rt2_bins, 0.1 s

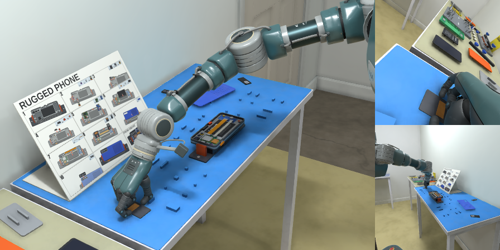R 665 97 -4, 0 0 -100, 60 80 0, 22, tips 17 21 107, 17 72 107, 6 44 67, -10 40 60, -21 39 54. Base. Camera 456 1052 799, 7 -86 -50, -100 -6 -3

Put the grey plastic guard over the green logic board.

0 128 127 138 128 128 128 236 128 128 128 128 128 128 128 128 128 128 128 128 128 128 128 128 128 128
